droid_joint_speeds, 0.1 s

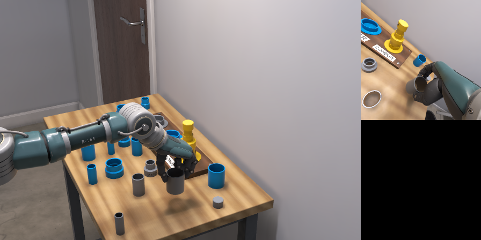R joints -24 78 25 89 76 -53 4, 474 -561 89, 0 0 -100, 99 -16 0, 41, tips 15 19 124, 24 75 125, 6 75 126, -10 41 56, -22 41 51. Torso joints 633. Base. Camera -139 -1386 796, 54 70 -47, 79 -61 -1

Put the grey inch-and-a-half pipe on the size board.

[0.10, 0.25, -0.33, 0.61, -0.34, 0.01, 0.94, 0.73, -0.009, 0.013, 0.000, 0.000, 0.000, 0.000, 0.000, 0.000, 0.000, 0.000, 0.000, 0.000, 0.000, 0.000, 0.000, 0.000, 0.000, 0.000, 0.00]
